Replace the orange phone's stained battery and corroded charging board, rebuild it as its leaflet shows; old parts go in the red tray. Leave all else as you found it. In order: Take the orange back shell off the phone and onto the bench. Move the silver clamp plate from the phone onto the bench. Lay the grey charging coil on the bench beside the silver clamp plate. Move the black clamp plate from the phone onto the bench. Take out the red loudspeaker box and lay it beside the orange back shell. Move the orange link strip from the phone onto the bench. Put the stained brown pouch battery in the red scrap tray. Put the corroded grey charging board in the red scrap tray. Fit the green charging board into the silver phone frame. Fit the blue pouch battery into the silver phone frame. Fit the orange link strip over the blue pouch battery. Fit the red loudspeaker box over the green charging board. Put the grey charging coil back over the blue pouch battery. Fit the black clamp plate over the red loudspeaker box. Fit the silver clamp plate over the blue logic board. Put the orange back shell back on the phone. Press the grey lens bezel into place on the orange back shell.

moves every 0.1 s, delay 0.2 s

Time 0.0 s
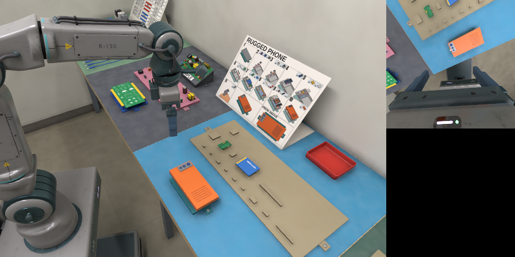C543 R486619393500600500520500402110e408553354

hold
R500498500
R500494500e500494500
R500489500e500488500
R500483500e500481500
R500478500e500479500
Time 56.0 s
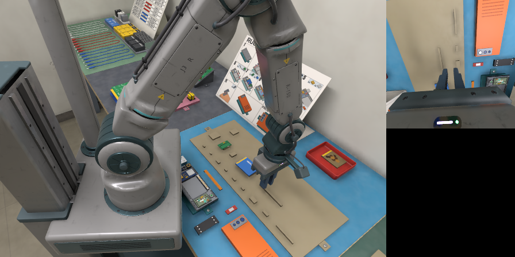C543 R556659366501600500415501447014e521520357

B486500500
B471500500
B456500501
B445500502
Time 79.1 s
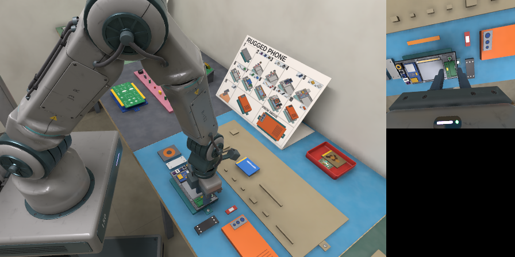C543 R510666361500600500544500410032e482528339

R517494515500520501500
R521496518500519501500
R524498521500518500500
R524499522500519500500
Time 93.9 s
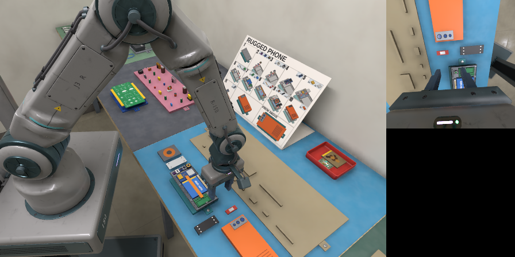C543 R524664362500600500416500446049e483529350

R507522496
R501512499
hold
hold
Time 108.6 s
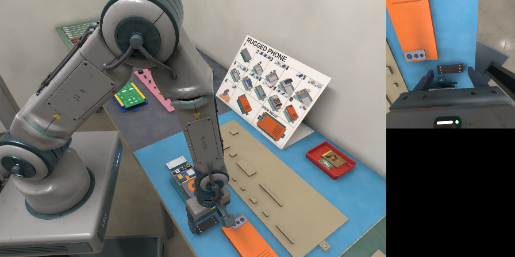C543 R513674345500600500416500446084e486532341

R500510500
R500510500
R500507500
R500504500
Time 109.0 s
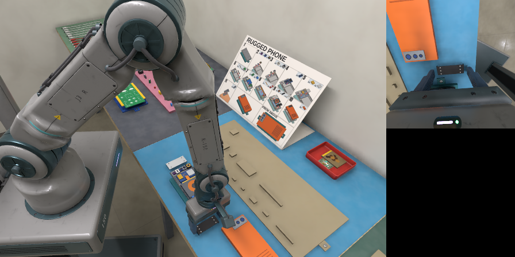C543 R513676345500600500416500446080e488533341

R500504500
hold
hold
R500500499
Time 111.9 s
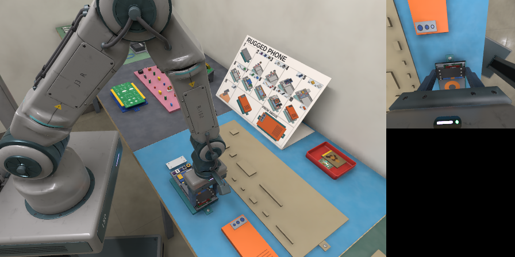C543 R511669362500600500416500446070e483528352

R500504500
R500504500
R500504500
R500506500
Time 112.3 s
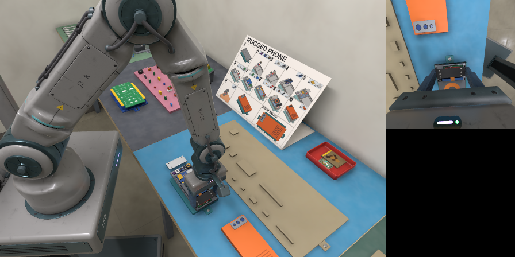C543 R511671362499600500416500446070e484529353

hold
hold
hold
hold
R500504500
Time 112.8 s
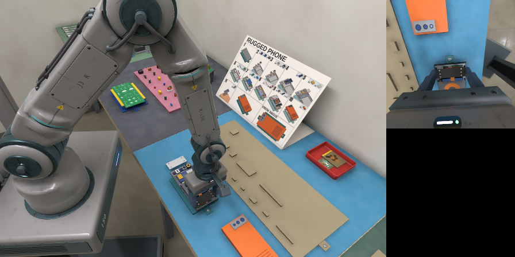C543 R511671362499600500416499446070e484529353

R500502500500500499514
R500502500500500499510
R500501500
hold
R500498500
R500492501
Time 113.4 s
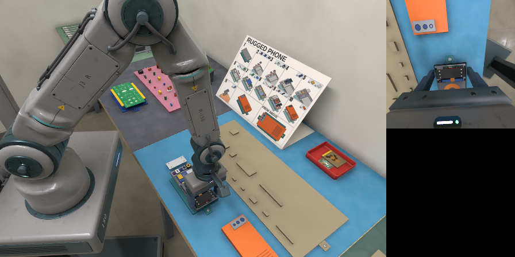C543 R511671362500600500416500446080e484529353

R499485503
R493481512
R486481524
R480486536
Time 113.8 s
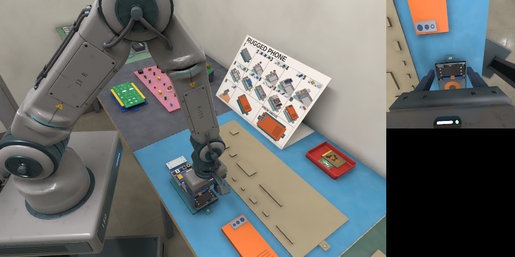C543 R511668362500600500416500446080e482527353

R476492543500500500504
R474498546
R473500547
R474502547e488501532
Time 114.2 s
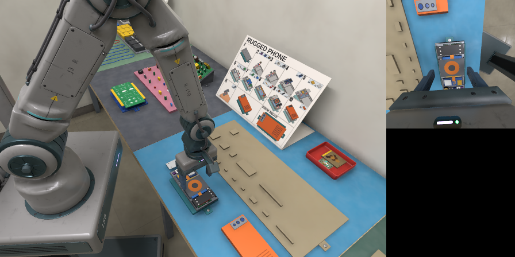C543 R502662377500600500416500446084e472522365

R475506545e490504532
R477515540e496512534
R481524533
R488527521
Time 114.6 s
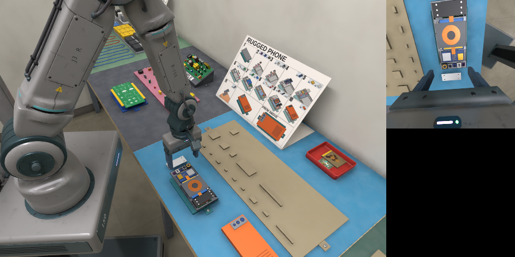C543 R493663394500600500416500446084e469522376

R495523509
R499513502
R500505500500500500500
hold
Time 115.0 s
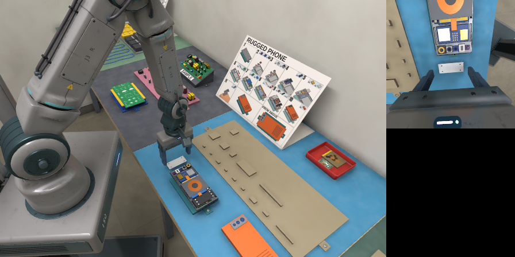C543 R488674404500600500416500446084e471530388

hold
R500505499500500500496
R499510498
R499510499
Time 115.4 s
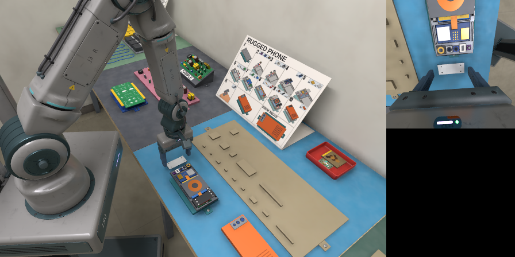C543 R488674404500600500416500446081e472531389

R500507500
R500505500
R500504500
R500502500
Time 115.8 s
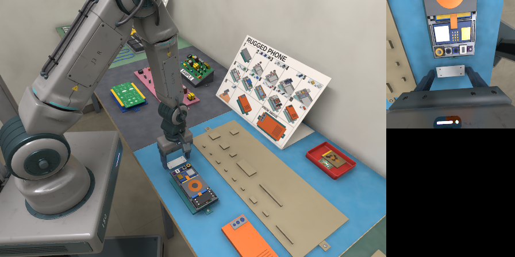C543 R487678404500600500416500446080e473533390

hold
hold
R500500500500500500460
R500500500500500500460
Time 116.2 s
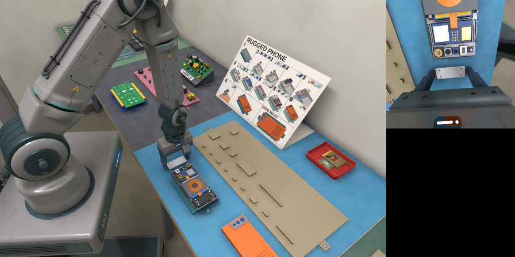C543 R487679403500600500416500446080e474534391

R500500500500500500460
R500500500500500500490
R500499500500500500490
R500495500500500500490
R500490500
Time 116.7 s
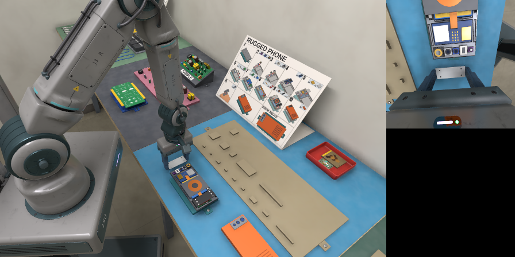C543 R487679404500600500416500446070e474534391

R501481498
R502475495
R507470485
R512470474
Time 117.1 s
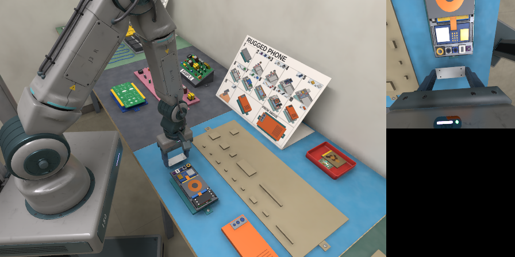C543 R488673403500600500416500446070e472531389

R518481464
R519494460500500501500
R516506467
R511509478
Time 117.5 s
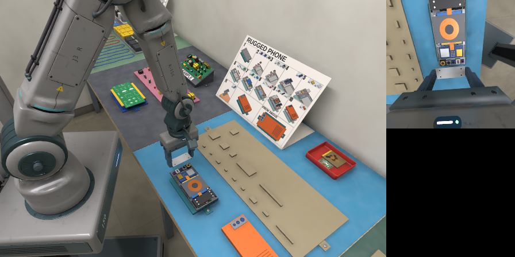C543 R494664390500600500416500446070e470523373

R505507490
R502503497
hold
hold
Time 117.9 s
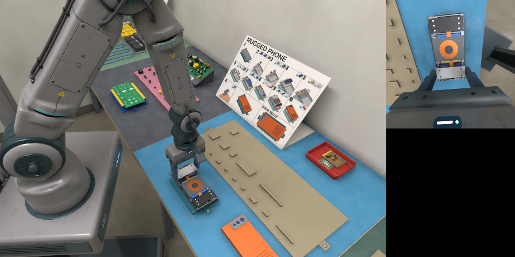C543 R497666384500600500416500446070e474524370

R500504500
R499507500
R499508500
R500506500
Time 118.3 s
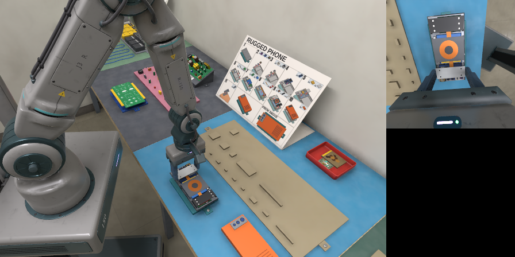C543 R497668384500600500416500446070e475526371

R500505500
R500505500
R500504500
R500504500
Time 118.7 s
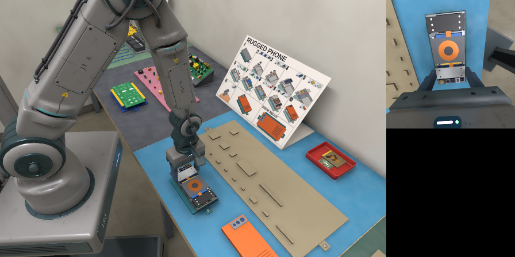C543 R497670384500600500416500446070e477527372

R500506500
R500507500
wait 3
R500505500
R500502500500500500514
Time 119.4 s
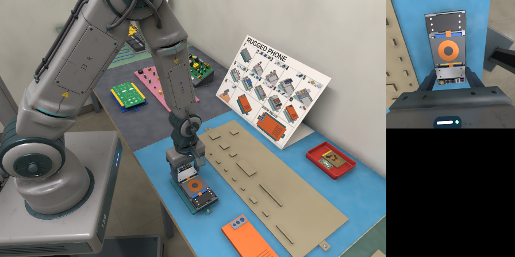C543 R497670384500600500416500446070e477527372

R500501500500500500510
hold
hold
R500498500
R500492499
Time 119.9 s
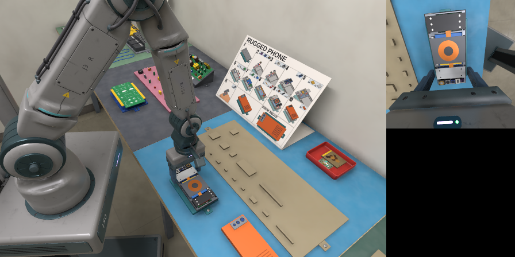C543 R497671384500600500416500446080e477528372

R502486497
R509482489
R518482479500500500516
R527487468e504495465
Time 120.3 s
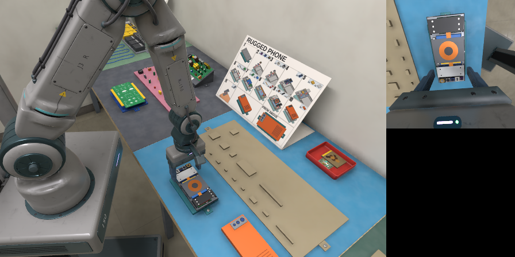C543 R497667383500600500416500446080e475525371

R532493461
R535498458
R535500459
R535500459
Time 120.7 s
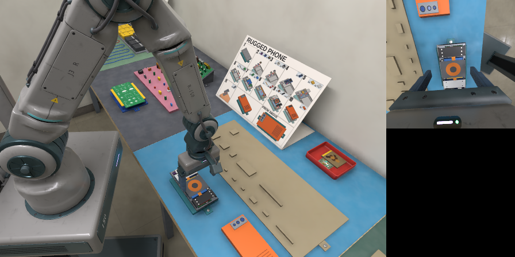C543 R510662368500600500416500446096e477524355

R535500459
R535500458
R534501458
R534502459
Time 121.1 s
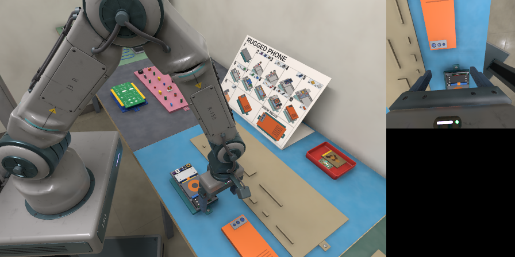C543 R523662353500600500416500446096e481526346

R534505460
R531512463
R526520468
R517523480500500499500
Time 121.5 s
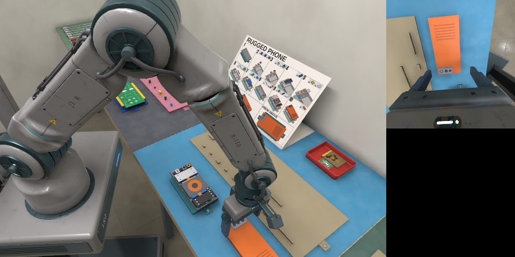C543 R538664335499600500416499446096e487534332

R508522491
R502513498
hold
R500500500
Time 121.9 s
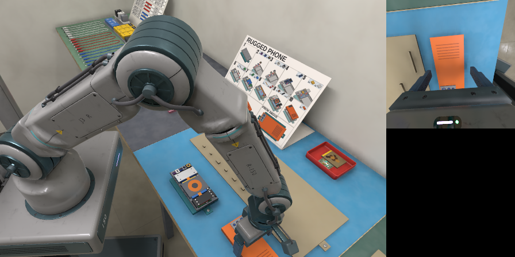C543 R542672329500600500416500446096e492541329

hold
R500501500500500500496
R500506500
R500511501
R500512501
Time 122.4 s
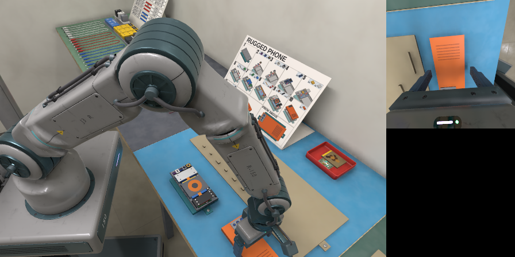C543 R542673329500600500416500446092e493542329

R500510500
R499508500
R499508500
R500505500
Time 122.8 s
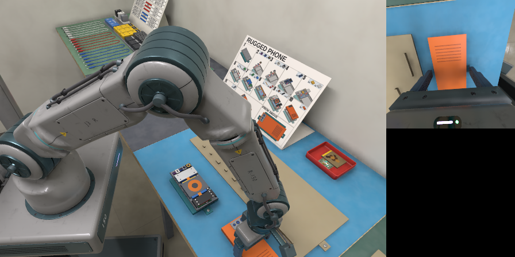C543 R543677329500600500416500446092e495545329

hold
hold
R500500500500500500460
R500500500500500500460
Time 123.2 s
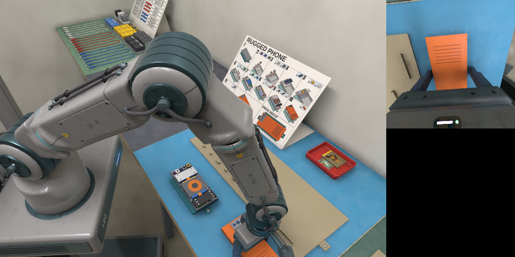C543 R542679329500600500416500446092e496546329

R500500500500500500460
R500500500500500500490e499500495
R500497500501500500490e498499494
R500493500501500500490e497496497
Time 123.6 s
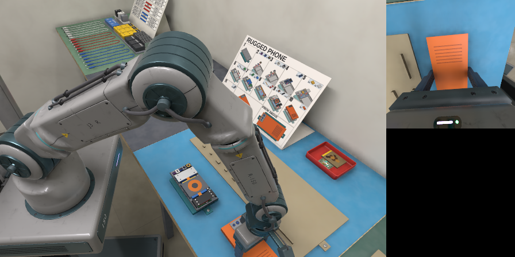C543 R542679329500600500416500446079e496546329

R499487500500500500500e494491500
R498480502
R494474507
R488469515
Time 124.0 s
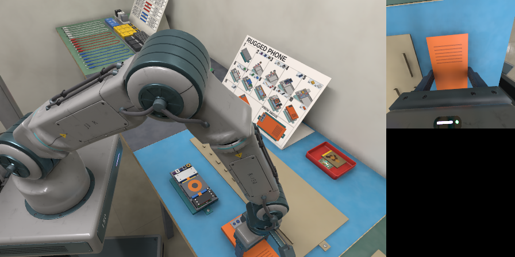C543 R542677329500600500416500446079e494544328

R479472525
R472480532
R468490536500500501500
R467496539
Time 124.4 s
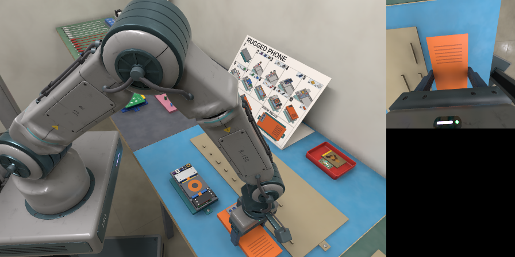C543 R538665335501600500416501446079e488535332

R466499539
R465499539
R465499538
R466500539
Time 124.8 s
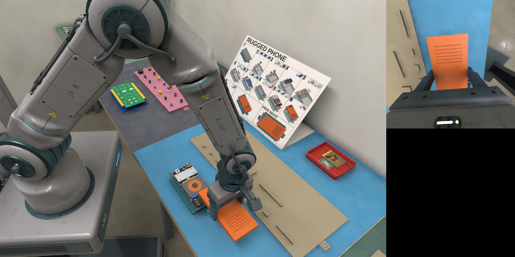C543 R524663350500600500416500446079e482528343

R468502537
R469504535
R474507529
R482511520
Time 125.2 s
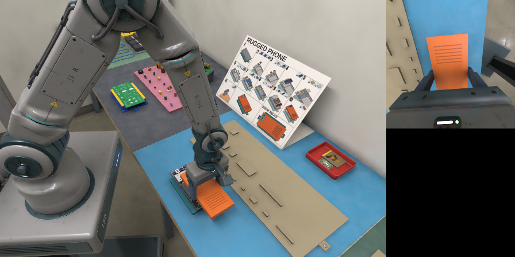C543 R511663366500600500416500447079e478524354

R491511511
hold
R499501501
hold
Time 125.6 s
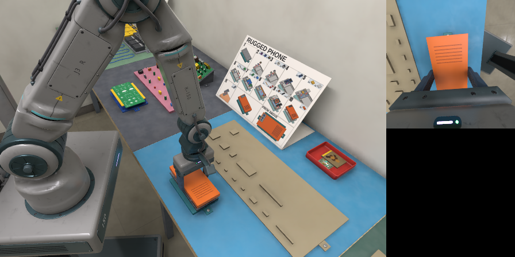C543 R503667375500600500416500446079e478525363

hold
R500503500
R500507500
R500508500
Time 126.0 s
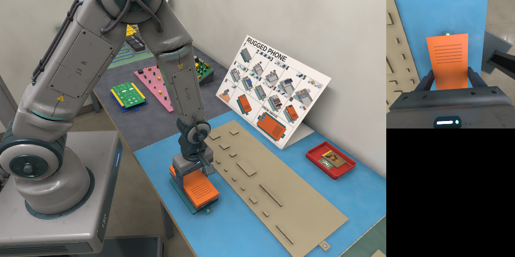C543 R502667375500600500416500446079e478525363

R501507500
R500506500
R500506500
R500506500
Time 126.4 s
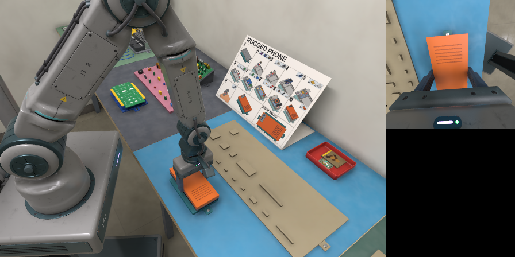C543 R503670375500600500416500446079e480527364

R500506500
R500507500
R500508500500500500500
R500509500
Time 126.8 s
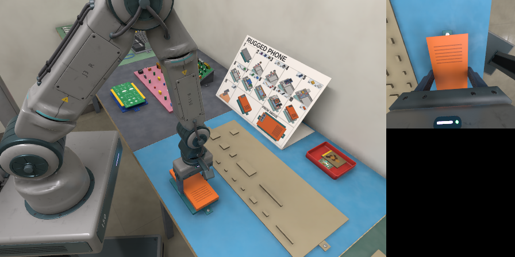C543 R502672375500600500416500446079e481529365

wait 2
R500505500
R500502500500500500514
R500501500500500500513
hold
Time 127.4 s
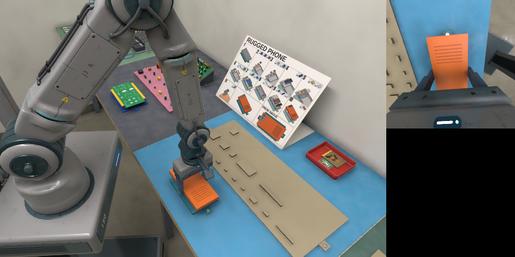C543 R502672375500600500416500446080e481529365

hold
R500498500
R500493500
R500486501
R497482507
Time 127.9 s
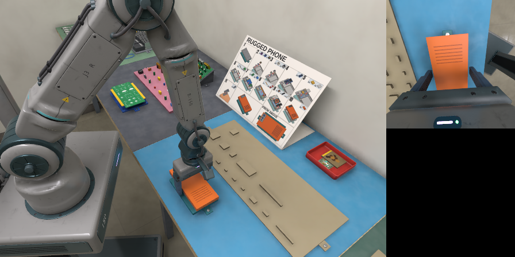C543 R503672375500600500416500446092e481529365

R494482515e483487500
R489488527
R485495535500500500460
R486503533500500500460
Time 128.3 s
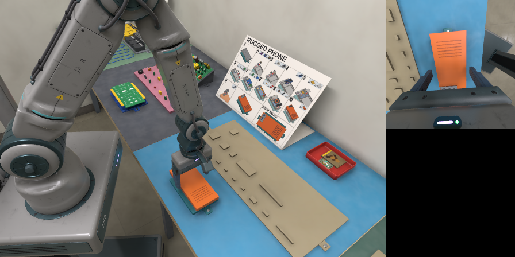C543 R501666378500600500416500446092e476524365

R490508524500500501460
R495507511
hold
R500500500500500499460
